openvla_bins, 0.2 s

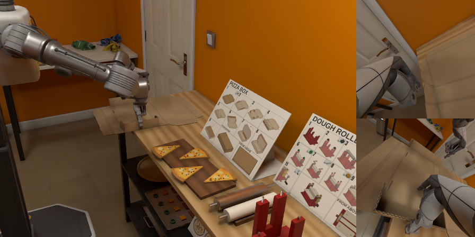R -199 17 1746, 4 96 29, -16 -28 95, 71, tips 9 -6 133, 16 115 133, 6 47 80, -11 43 71. L -202 -178 2032, 9 89 45, -80 34 -50, 0, tips 23 -48 87, 19 -52 135, 7 -47 80, -11 -43 71. Base. Camera 810, 0 -90 -44

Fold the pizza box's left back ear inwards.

128 128 128 128 128 128 168 128 128 128 128 128 128 128 128 128 128 128 128 133 143 135 129 129 130 0 128 128 128 128 128 128 128 128 128 128 128 128 128 128 128
